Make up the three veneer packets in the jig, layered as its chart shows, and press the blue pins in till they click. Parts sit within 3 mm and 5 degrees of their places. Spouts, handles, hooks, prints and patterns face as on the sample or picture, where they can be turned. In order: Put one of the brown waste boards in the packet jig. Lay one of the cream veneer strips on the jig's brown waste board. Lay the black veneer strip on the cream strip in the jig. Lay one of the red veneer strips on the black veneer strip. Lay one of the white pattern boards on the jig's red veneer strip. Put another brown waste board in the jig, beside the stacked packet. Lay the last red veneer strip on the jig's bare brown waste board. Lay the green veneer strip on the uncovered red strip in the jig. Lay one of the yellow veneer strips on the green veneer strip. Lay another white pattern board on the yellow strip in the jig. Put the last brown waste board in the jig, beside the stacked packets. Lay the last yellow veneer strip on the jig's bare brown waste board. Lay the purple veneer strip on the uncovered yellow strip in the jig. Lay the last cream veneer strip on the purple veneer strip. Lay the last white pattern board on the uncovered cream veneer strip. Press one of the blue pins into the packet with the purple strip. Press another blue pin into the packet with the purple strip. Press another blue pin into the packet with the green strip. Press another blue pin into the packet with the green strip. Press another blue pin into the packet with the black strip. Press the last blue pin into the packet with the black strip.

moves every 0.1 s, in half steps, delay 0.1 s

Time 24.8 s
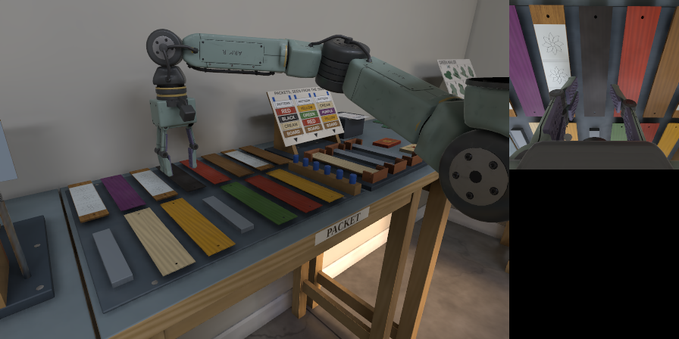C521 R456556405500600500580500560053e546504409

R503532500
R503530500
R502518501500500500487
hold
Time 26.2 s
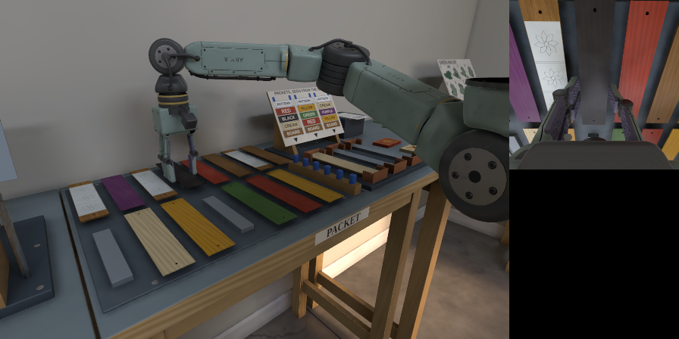C521 R457559405500600500580500560045e547505410

R585456510
R602468512498500499500
R609480512
R611488514e607488505
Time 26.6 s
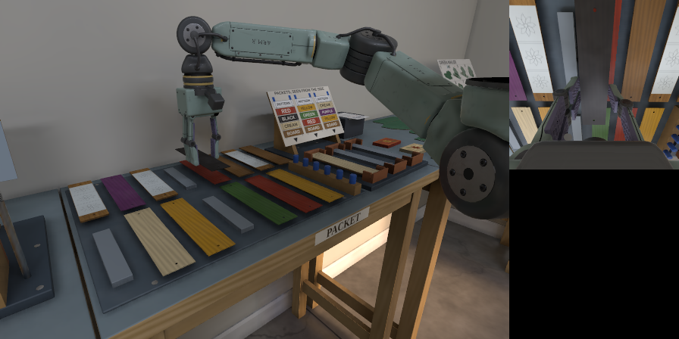C521 R473550407499600501580500561045e563500413

R609494512e607492500
R614498513e610498495
R614500513
R614500513
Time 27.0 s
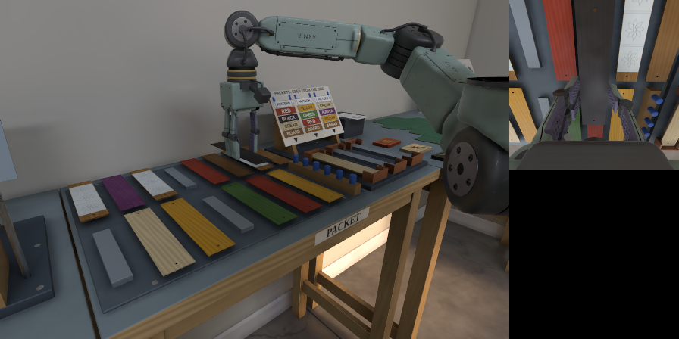C521 R496548410499600501580500561045e586498413

R614500513
R614500513
R612502512
R614502513
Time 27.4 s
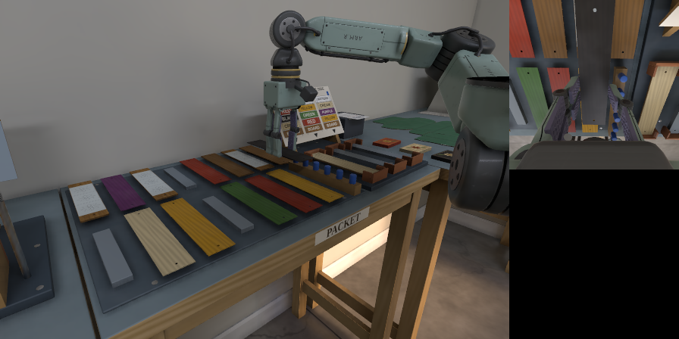C521 R520548412499600500580500561045e609501408

R609504512e596522452
R609506512e591522446
R606510513
R592514511e575514440
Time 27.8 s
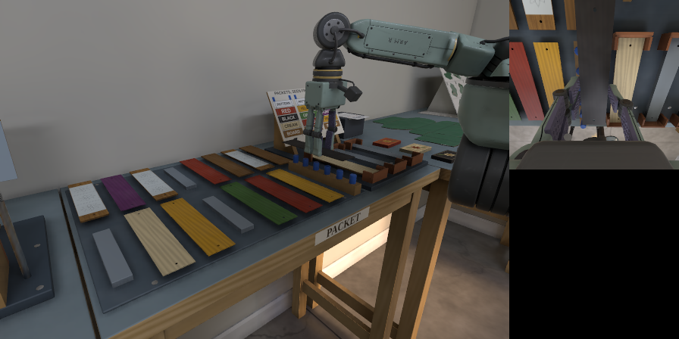C521 R543549415499600500580500561045e630506398

R565520509e552492447
R537522505e528490466
R514514501
hold
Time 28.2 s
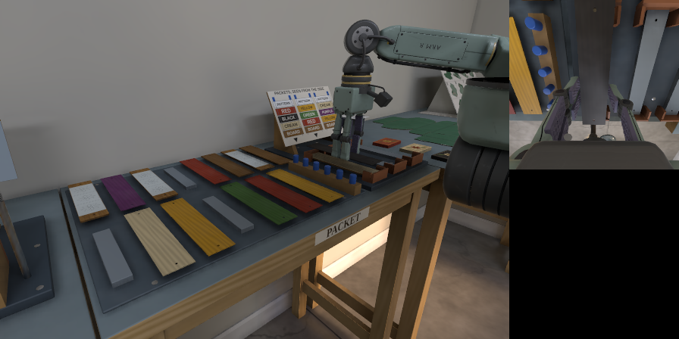C521 R558552416500600500580500561045e642507388

R500500500
hold
R500502500
R500514500
R502526501
R502524501
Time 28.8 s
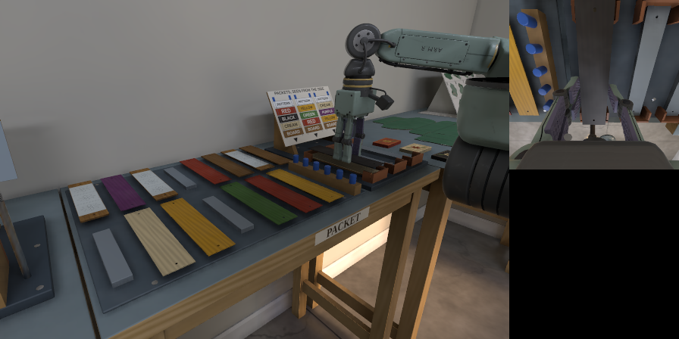C521 R558554416500600500580500561045e643508388

R500516500500500500510
R500508500500500500508
hold
hold
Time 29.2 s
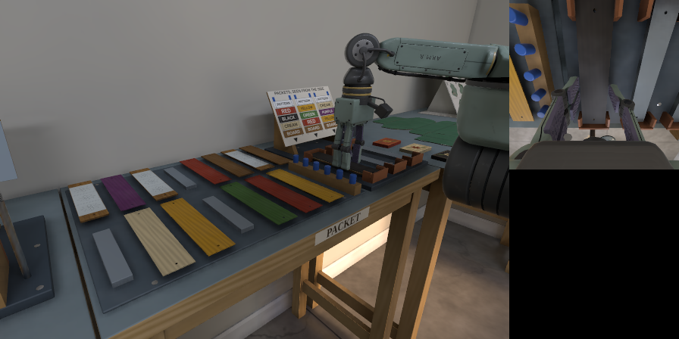C521 R558558417500600500580500561052e643510388

hold
hold
R497486497
R492470494
R472460477
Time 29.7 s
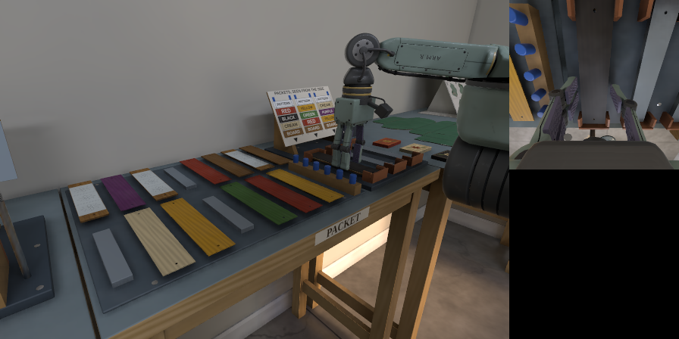C521 R558557416500600500580500561054e643510388

R449460458
R428470443e451454527
R419480435e440452531
R412490430e431462539
